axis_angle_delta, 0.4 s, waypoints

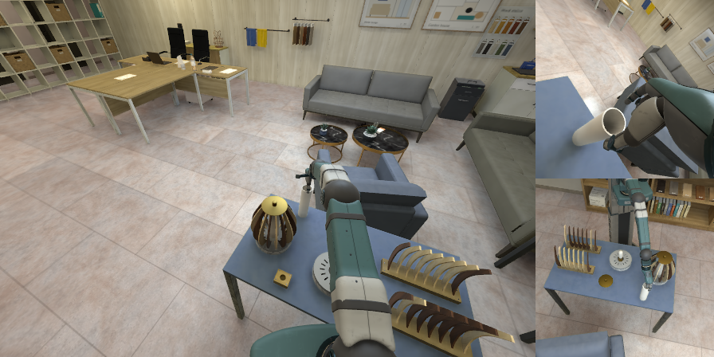R 823 -96 1052, 0 0 -100, 99 -15 0, 53, tips 15 0 124, 15 93 125, 6 43 74. Base. Camera 24 168 1820, 75 -4 -66, -6 -100 0

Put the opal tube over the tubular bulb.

position: 0.0 -0.1 -0.8; rotation: -0.03 -1.00 0.01 0.1; gripper: 4.7; thumb: 0.0 0.4 0.0; index: 0.0 -0.4 0.0; middle: 0.0 0.0 0.0
base: 0.0 0.0 0.0
